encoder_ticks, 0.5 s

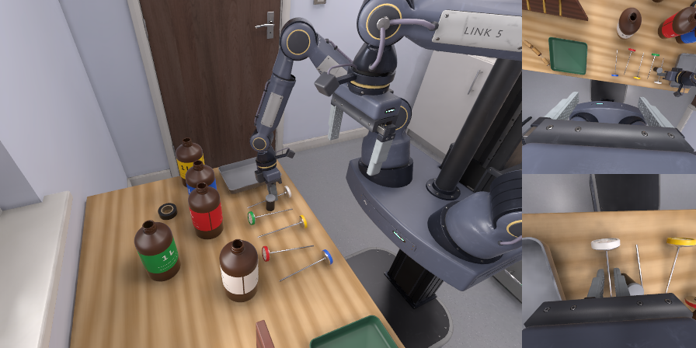R joints 17 45 -17 109 8 29 -32, 367 -313 22, -9 24 -97, 6 97 23, 17. L joints -43 20 -2 82 -14 92 43, 377 22 445, 0 0 -100, 0 -100 0, 110. Torso joints 495. Camera 714 366 764, -31 -70 -64, -91 40 0
2242,2563,1860,3289,2136,2376,1683,17,1557,2279,2027,2977,1885,3089,2534,110,495

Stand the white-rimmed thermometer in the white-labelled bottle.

2238,2556,1858,3292,2135,2379,1685,0,1553,2275,2028,2986,1882,3076,2539,70,495
